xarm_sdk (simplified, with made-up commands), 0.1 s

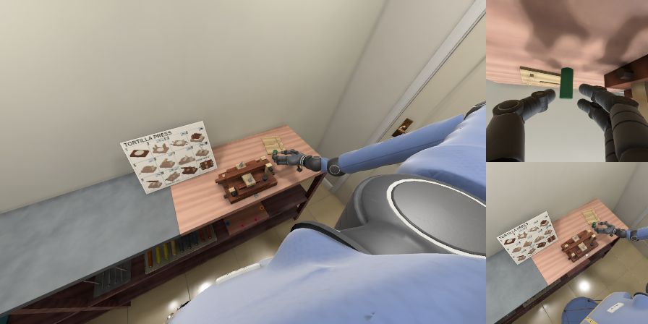R 625 -605 949, 87 8 -49, -9 100 1, 40, tips 0 -32 177, 15 31 178, -15 31 178. Base. Head -30 49. Camera 122 -50 1700, 57 -32 -75, -50 -87 0
arm.set_servo_cartesian([625.0, -605.0, 949.1, 179.2, 60.6, -175.4])
arm.set_gripper_position(225)
arm.move_thumb(0.0, -32.1, 176.5)
arm.move_index(15.2, 30.6, 178.1)
arm.move_middle(-15.2, 30.8, 178.3)
base.move(0.0, 0.0, 0.0)
head.move(-29.8, 48.7)

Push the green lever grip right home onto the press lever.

arm.set_servo_cartesian([626.4, -605.0, 945.3, 179.6, 61.8, -175.4])
arm.set_gripper_position(223)
arm.move_thumb(0.0, -32.2, 176.5)
arm.move_index(15.2, 30.5, 178.0)
arm.move_middle(-15.2, 30.5, 178.2)
base.move(0.1, 0.0, 0.0)
